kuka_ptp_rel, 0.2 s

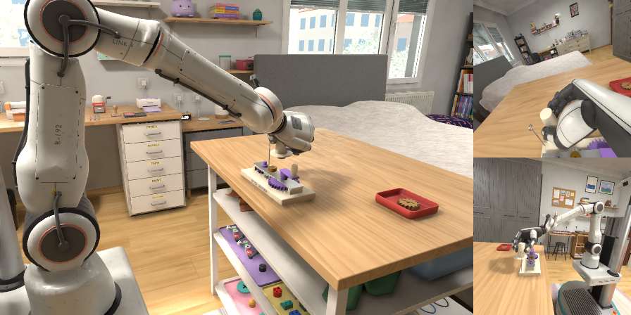R joints -1 2 117 81 29 -43, 686 172 128, 25 77 -59, 95 -31 1, 27, tips 21 39 176, 34 85 178, 9 90 178, -14 61 79, -31 59 72. Torso joints 290. Base. Camera 89 -616 393, 46 83 -32, 88 -48 0

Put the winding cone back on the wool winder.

PTP_REL {A1 -0.16, A2 -5.40, A3 4.60, A4 -2.25, A5 0.94, A6 1.43}
GRIP(12.3)
